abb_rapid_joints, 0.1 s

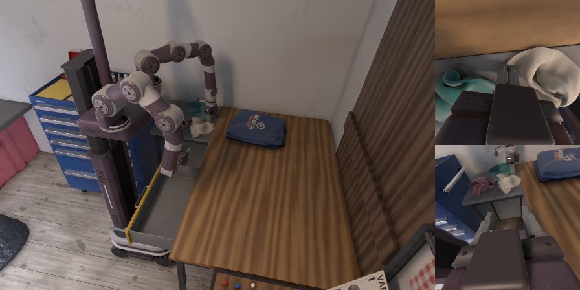R joints 8 58 61 74 -94 -71 -13, 286 -8 934, -1 95 -30, 100 0 -1, 61. L joints 45 80 4 88 11 11 -71, 333 446 815, -2 -7 -100, -27 -96 7, 6. Torso joints 873. Base. Camera 640 -1046 1865, -13 76 -64, 98 19 3
T_ROB_R: MoveAbsJ [8.0,57.9,60.9,74.3,-94.1,-71.0,-13.3], vmax, fine, tool0;
T_ROB_R: g_MoveTo 60.9;
T_ROB_L: MoveAbsJ [44.5,80.4,4.4,87.8,11.0,10.8,-71.2], vmax, fine, tool0;
T_ROB_L: g_MoveTo 6.1;
Set_torso [873.3];
Set_base [0.0,0.0,0.0];

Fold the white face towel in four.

T_ROB_R: MoveAbsJ [8.0,57.8,60.9,74.4,-94.0,-71.0,-13.3], vmax, fine, tool0;
T_ROB_L: MoveAbsJ [44.3,80.4,4.9,88.2,11.7,10.2,-71.6], vmax, fine, tool0;
T_ROB_L: g_MoveTo 1.3;
Set_base [-0.1,-0.1,0.0];
